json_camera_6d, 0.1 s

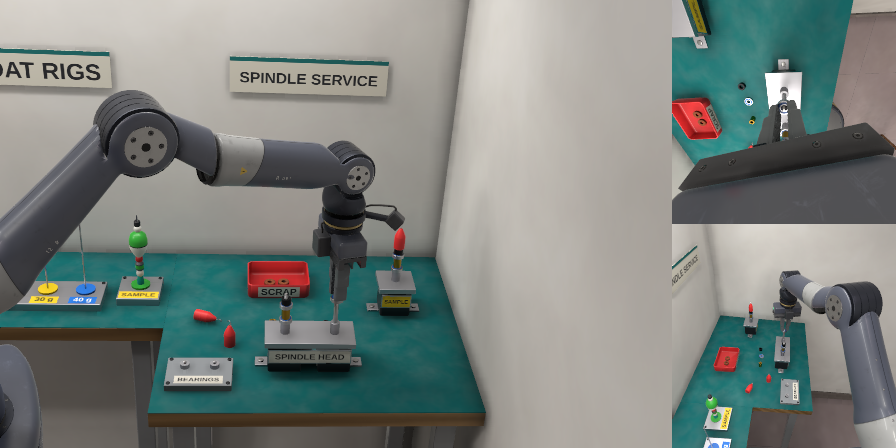R 3 110 1418, -6 88 47, 32 47 -82, 13. Base. Camera 921, 6 -88 -48
{"arm": {"position": [0.003, 0.110, 1.418], "rotation": [0.945, -0.101, 0.311, 0.321, 0.468, -0.824], "gripper": 0.013}, "base": [0.000, 0.000, 0.000]}

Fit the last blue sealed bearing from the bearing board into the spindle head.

{"arm": {"position": [0.002, 0.121, 1.423], "rotation": [0.945, -0.100, 0.311, 0.321, 0.468, -0.824], "gripper": 0.013}, "base": [0.000, 0.000, 0.000]}
